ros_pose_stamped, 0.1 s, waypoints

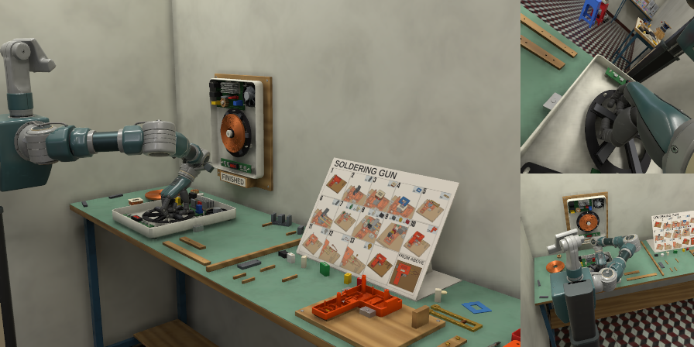R 449 -244 27, -3 -6 -100, -100 0 3, 12, tips 17 28 106, 17 66 108, 6 43 74, -10 40 64, -21 39 58. Base. Camera -514 -1896 605, 61 76 -22, 78 -63 -1
pose: {position: {x: 0.4493, y: -0.2438, z: 0.0267}, orientation: {x: 0.706, y: -0.708, z: 0.013, w: 0.032}}
gripper: {position: 0.0121}
thumb: {thumb_x: 0.0170, thumb_y: 0.0278, thumb_z: 0.1060}
index: {index_x: 0.0175, index_y: 0.0665, index_z: 0.1077}
middle: {middle_x: 0.0064, middle_y: 0.0433, middle_z: 0.0742}
ring: {ring_x: -0.0098, ring_y: 0.0404, ring_z: 0.0641}
little: {little_x: -0.0215, little_y: 0.0391, little_z: 0.0582}
base: {forward: 0.0000, left: 0.0000, turn_left: 0.000}

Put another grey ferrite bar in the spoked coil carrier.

pose: {position: {x: 0.4494, y: -0.2437, z: 0.0336}, orientation: {x: 0.706, y: -0.707, z: 0.017, w: 0.037}}
gripper: {position: 0.0177}
thumb: {thumb_x: 0.0165, thumb_y: 0.0218, thumb_z: 0.1065}
index: {index_x: 0.0165, index_y: 0.0720, index_z: 0.1076}
middle: {middle_x: 0.0065, middle_y: 0.0433, middle_z: 0.0744}
ring: {ring_x: -0.0098, ring_y: 0.0404, ring_z: 0.0658}
little: {little_x: -0.0212, little_y: 0.0392, little_z: 0.0584}
base: {forward: 0.0000, left: -0.0003, turn_left: 0.000}
